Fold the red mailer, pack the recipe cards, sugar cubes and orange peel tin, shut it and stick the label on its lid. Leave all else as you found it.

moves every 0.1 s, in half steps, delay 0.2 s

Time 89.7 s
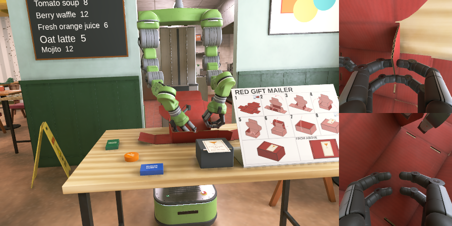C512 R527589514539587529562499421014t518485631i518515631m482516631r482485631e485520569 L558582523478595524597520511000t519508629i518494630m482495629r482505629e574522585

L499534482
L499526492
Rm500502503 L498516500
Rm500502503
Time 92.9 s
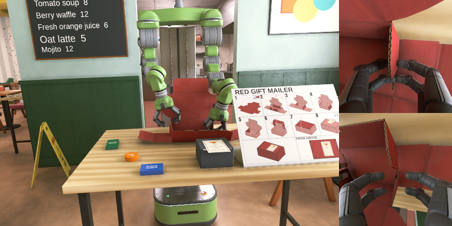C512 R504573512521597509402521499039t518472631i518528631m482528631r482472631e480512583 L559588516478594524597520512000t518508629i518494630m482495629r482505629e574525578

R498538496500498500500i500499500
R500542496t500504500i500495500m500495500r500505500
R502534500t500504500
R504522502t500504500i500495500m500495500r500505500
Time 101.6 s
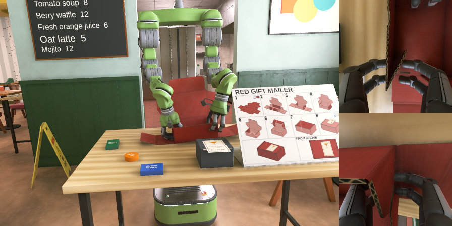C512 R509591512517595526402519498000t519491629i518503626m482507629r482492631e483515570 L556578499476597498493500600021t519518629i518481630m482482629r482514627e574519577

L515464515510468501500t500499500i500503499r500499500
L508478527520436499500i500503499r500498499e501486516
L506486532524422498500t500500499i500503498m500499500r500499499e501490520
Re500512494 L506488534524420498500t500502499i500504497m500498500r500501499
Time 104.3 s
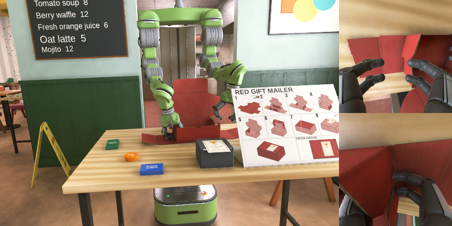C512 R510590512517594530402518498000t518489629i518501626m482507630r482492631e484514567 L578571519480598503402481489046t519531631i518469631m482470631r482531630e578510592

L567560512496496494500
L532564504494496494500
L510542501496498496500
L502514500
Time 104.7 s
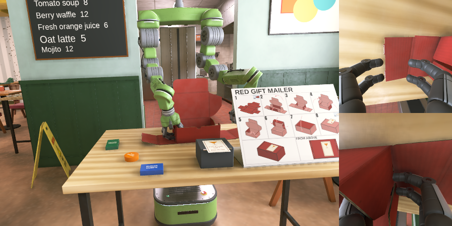C512 R510590512516593531402518498000t519489629i518501626m482507630r482492631e484514566 L599582521483598499402483486048t519532631i518468631m482469631r482532630e582515593

hold
hold
L488516497500504500500
L478528497500506500500
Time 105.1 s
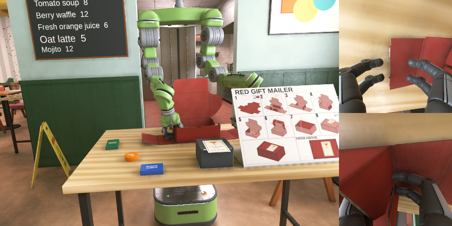C512 R510590512516593531402518498000t519489629i518501626m482507630r482492631e484514566 L600587522484599498402484486048t519532631i518468631m482469631r482532630e582517594

L468518496
L462500496
L470474496
L476450496
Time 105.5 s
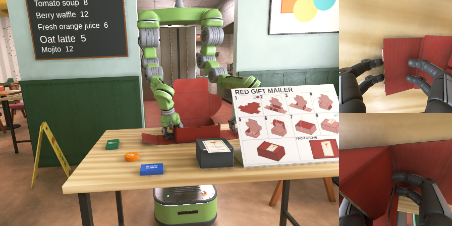C512 R510590512516593532402518498000t519489629i518501626m482507630r482492631e484514566 L596591521484599498402484488048t519532631i518468631m482468631r482532630e581519594

Re499502492 L472428496e494494506
L464416496
L452416493
Re499500492 L440420492i500501500e492476495
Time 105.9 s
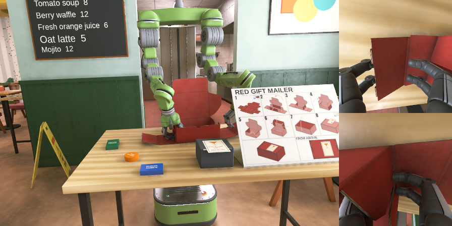C512 R510590512516593531402518498000t519489629i518501626m482507630r482492631e484514566 L590581521484599497402484488048t519532631i518468631m482468631r482532630e579517596

L430430491e491488491
L424442491e489488487
L421454489e489486485
Re499500492 L417466489e487494483
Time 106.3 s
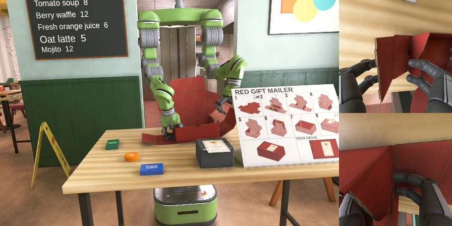C512 R510590512517593532402518498000t519489629i518501626m482507630r482493631e484513566 L578563519485599497402484488048t519532631i518468631m482468631r482532630e577513596

L410478490m500501499e483496481
L418488491i500501500e485494483
L472498496e494498494
L530506502e508504505
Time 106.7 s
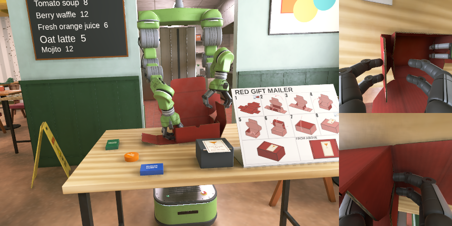C512 R510590512517593532402518499000t519489629i518501626m482507630r482493631e484513565 L560555517485599498402485488048t519532631i518468631m482468631r482532630e574511593

Re499502492 L556508506e511508509
L560508506
L558514506m500500501
L556520506
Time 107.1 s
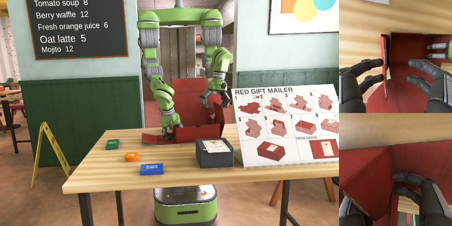C512 R510590512517593532402518499000t519489629i518501626m482507630r482492631e484512565 L562556517484599498402484488048t519532631i518468631m482468630r482532630e574511593

L554522507
L556518508
L572494507
L572472507t500498500i500503500m500502500r500497500
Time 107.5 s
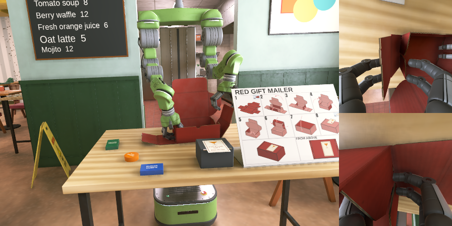C512 R510590512517593532402518499000t519489629i518501626m482507630r482492631e484512565 L574560519484599498402483488048t519532631i518468631m482468631r482532630e577513595

L510474499504500500500t500496500i500505500m500504500r500495500
Re499502492 L441490490508500503500i500505500e493492486
L411516488508500505500t500495500i500504500m500505500r500495500
R495518510508502497500 L413538488508500505500t500497499i500503499m500504499r500497499
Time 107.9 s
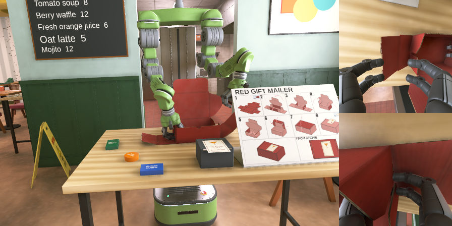C512 R510590512516593532402518499000t519489629i518501626m482508630r482492631e484512565 L585557520483599499402483488044t519530631i518471631m482470631r482530630e579511594

L428554491508500507500t500493497i500509496m500510496r500491496
L446558495506500506500t500501500i500501500m500502500r500499500
L472538498t500498499i500506498m500507498r500494499
Lt500502502i500496502m500496502r500503503
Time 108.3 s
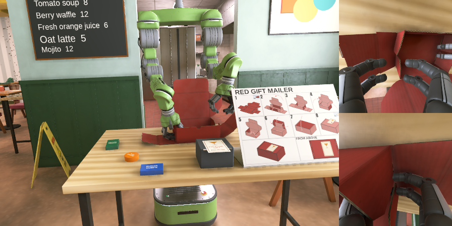C512 R510590512517593532402518498000t519489629i518501626m482507630r482492631e484512565 L567563518480598505403481487033t519525630i518476630m482476630r482524629e576512590

hold
L498500500
L498504500t499500500i500499501m500499500
L496528500r500501500
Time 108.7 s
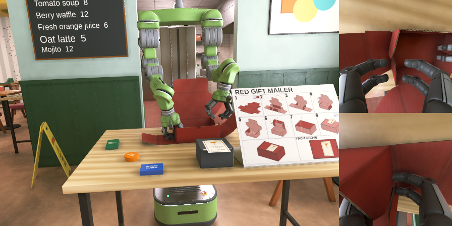C512 R510590512517593532402518499000t519489629i518501626m482507630r482492631e484512565 L564568517478597506403479487032t519525631i518477630m482477630r482523631e576514590

Re498512494 L494550500500502500500t500495500i500503500m500503500r500497500e500508502
L492556499t500494500i500505500m500505500r500494499
L494550500i500505500
L496538500i500505500m500505500r500495500
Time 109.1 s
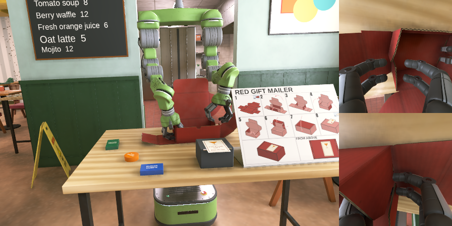C512 R510590512517593532402518498000t519489629i518501626m482507630r482492631e484513565 L563574517478597506403479487032t518524631i518476631m482476630r482524631e575516590

L496528500t500498500i500505500m500505500r500495500
L496522498i500505500m500505500r500495500
L496518500t500497500i500505500m500505500r500495500
L496514500t500496500i500505500m500505500r500495500
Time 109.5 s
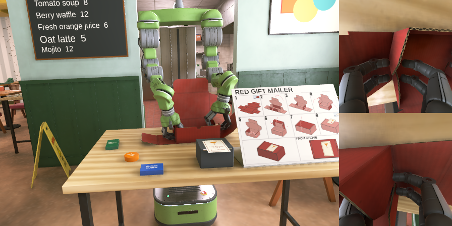C512 R510590512517593532402518498000t519489629i518501626m482507630r482492631e484513565 L562583517478597506403479488021t518519631i518482631m482482630r482518631e575518590

L496512500t500496500i500505500m500505500r500495500
L496510500t500496500i500505500m500505500r500495500
L496508500t500496500i500505500m500505500r500495500
Lt500496500i500505500m500505500r500495500
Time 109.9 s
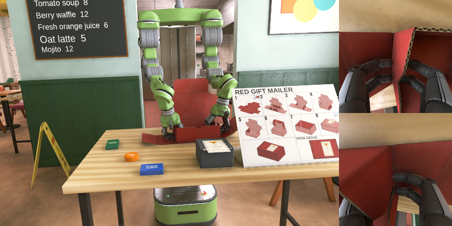C512 R510590512517593532402518498000t519489629i518501626m482507630r482492631e484513565 L562586517478597506403479488011t518515631i518488631m482488630r482512631e575520590

Lt500496500i500505500m500505500r500495500
Lt500495500i500504500m500499500r500500499
Lt500498498i500504498m500504498r500495497
Lt500493494i500512492m500513492r500487491
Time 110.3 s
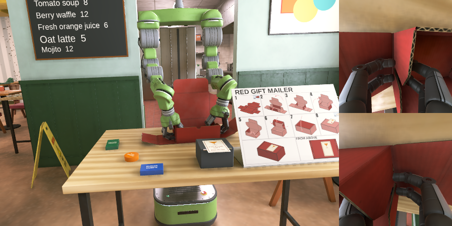C512 R510590512517593532402518498000t519489629i518501626m482507630r482492631e484513565 L562587517478597506403479488002t518511631i518493631m482491631r482508631e575520590

Lt500488490i500519485m500520486r500480486
Lt500486490i500521484m500522484r500478484
Li500521484
hold
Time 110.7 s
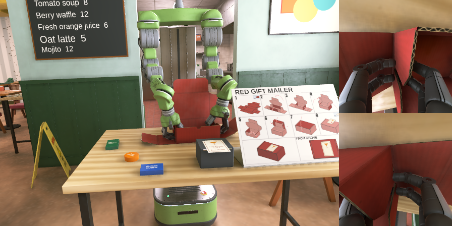C512 R510590512517593532402518498000t519489629i518501626m482507630r482492631e484513565 L562588517479598506403480488000t518509630i518494630m482492630r482507631e575520590

Rt500509495i500491495m500486492r500514491
R497516510t500502499i500499499m500497499r500503499
Rt500499500i500501500m500501500r500499500 L498500500502500502500
R497514510t500499500i500502500 L498504500506500502500
R495512510t500498500i500503500m500502500r500498499 L498508500510500503500
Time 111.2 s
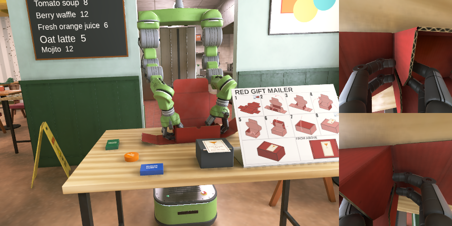C512 R510590512517593532402518499000t519488630i518501626m482508630r482492632e484513565 L562588517479598506403480487000t518509630i518493630m482492630r482507630e575520590

R495510510t500498500i500504501m500503500 L498510502512500503500
R497508508r500498500 L498512502510500505500
Rt500499500i500505501 L498512504t501487491i500520486
Ri500505501 L498512504504500502500
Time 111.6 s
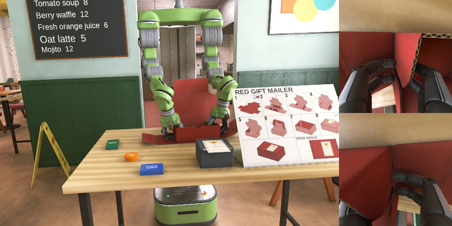C512 R510590513517593533402518499000t519485629i518502625m482510630r482490631e484513565 L562588517479597512403480486000t518509630i518494629m482492630r482507630e575519586

R495508508t500502500
Ri500505502 Lt500487492i500519488
Rt500502500i500505502 L498512504506500502500
Ri500506502 L498514504512500503500
Rt500501500i500506502 L498516506514500503500
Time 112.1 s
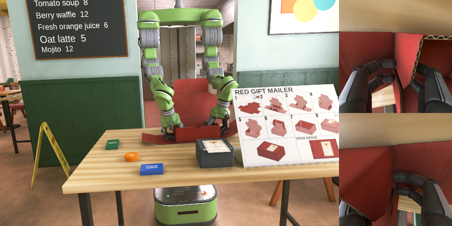C512 R510590513517593534402519500000t519486629i518503625m482511630r482489631e484513565 L562588517478597513403480486000t519509629i518494628m482492630r482507630e575519585

Rt500501500i500506502 L498516506516500503500
L498516506516498503500
L498516506
Ri500506501
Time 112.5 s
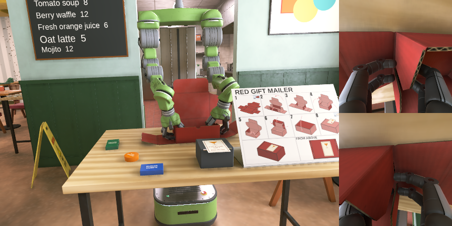C512 R510590513517593534402518500000t519487629i518504626m482511630r482489631e485513565 L562588517478596520403481485000t519510629i518495628m482492630r482507630e575517581

hold
L498516506506500502500
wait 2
L498518506510500503500
L497520508514500503500
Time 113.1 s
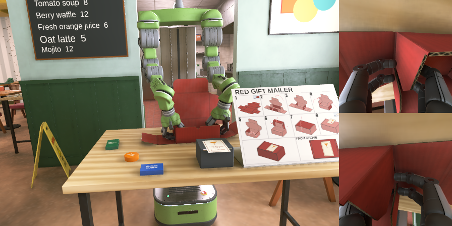C512 R510590513517593533402518500000t519487629i518504627m482511630r482489631e485513565 L562588517478595521403481485000t519510629i518495627m482492630r482507630e575517580

hold
Rt500505501i500507504m500496500r500505499
Ri500506504m500496501r500506499
Rt500500501m500496501
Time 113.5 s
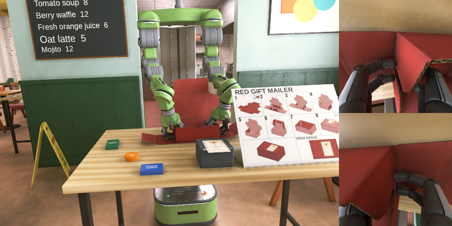C512 R510590513517593533402518500001t519488629i518504627m482511630r482489631e485513565 L562588517477594524403481484000t519510629i518495627m482492630r482507630e575516578

Rt500501500i500502502m500498499r500502499
Rt500507496i500494496m500490493r500510493
Rt500513492i500487491m500483487r500517487
Rt500515490i500484488m500479485r500520485
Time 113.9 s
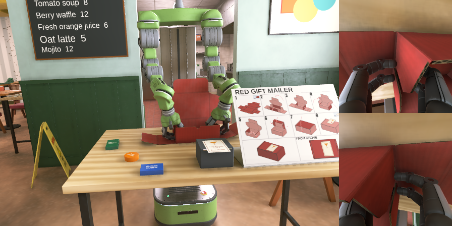C512 R510590513517593533402519500000t519489631i518504628m482509631r482492631e485513565 L562588517477594524403481484000t519510629i518495627m482492630r482507630e575516578

Rm500479485
hold
Rr500518487
hold
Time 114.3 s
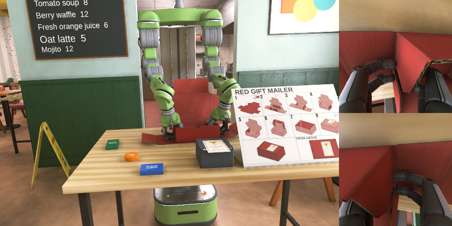C512 R510590513517593533402518499000t519490630i518503628m482509630r482494630e485513565 L562588517477594524403481484000t519510629i518495627m482492630r482507630e575516578

hold
R497508508t500509495i500491493m500486492r500512493
R498506506t500502499i500499499m500497499r500502499
R498504504496500496500t500499500i500501500m500501500r500499500
R500504504484496495500t500498500i500502500
R500504502478496495500t500498500i500503500m500503500r500498500
R500506500478500495500t500504498i500498499m500496498r500503498
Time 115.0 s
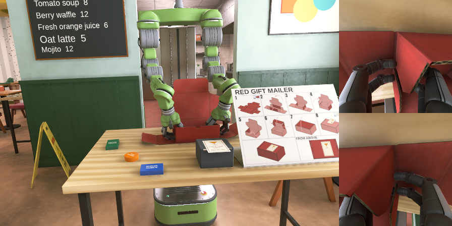C512 R510590513517594530402518498000t519489631i518504629m482510631r482493631e484513566 L562588517477594524403481484000t519510629i518495627m482492630r482507630e575516578

R500506500486500497500t500510495i500490494m500488493r500512493
R500506500494500498500t500514491i500483487m500480487r500519487
Rt500514490i500480484m500479485r500520485
Rt500513491i500480485m500479486r500520486
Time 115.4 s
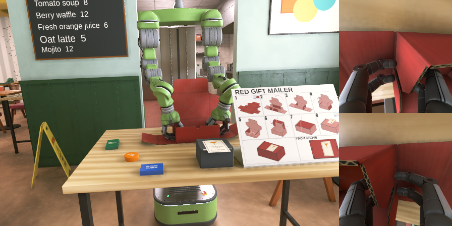C512 R510591513518597517402520494000t519491630i518505630m482509630r482494630e483516576 L562588517477594525403481484000t519510629i518495627m482492630r482507630e575516577

hold
R502504500
hold
L498516506
R502510502504500496500 L498512504500498502500
R504514502508500497500 L498506502496498502500
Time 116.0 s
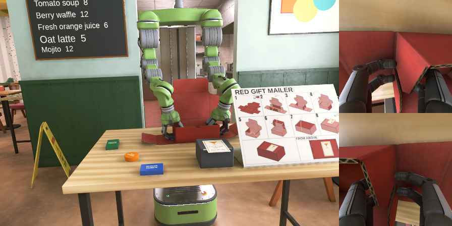C512 R510591513518597516402519494000t519491630i518504630m482509630r482494629e483517576 L561588517477594525403481484000t519510629i518495627m482492630r482507630e575516577

R506520504510500497500 L498502500496500502500
R506524504510500497500 L498498498496500502500
Lt499486491i500520487
R506524506
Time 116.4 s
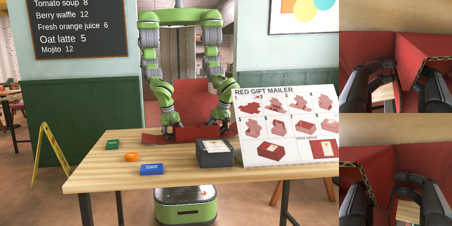C512 R510591513517597519402518494000t519491629i518504629m482509630r482494630e483516574 L561588517478595521403481485000t519510630i518495628m482492630r482507630e575517580

hold
hold
L500500498t501489493i500516490m500517489r500483489
L502498498t500496498i500506497m500506497r500494497
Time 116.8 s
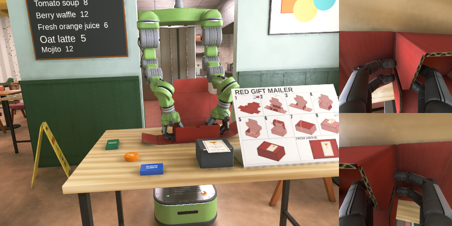C512 R510591513516597519402518494000t519492629i518504628m482509630r482494630e483516574 L561588517478595520403481485000t518510630i518494629m482492630r482507631e575517580

R504522506 L502496498t500501500i500499500m500499500r500499500
R502522506 L502492500500500502500t500501500r500501500
L504476500t500502499i500498499m500498499r500502499
L506456498t500502499i500497500m500498499r500503499
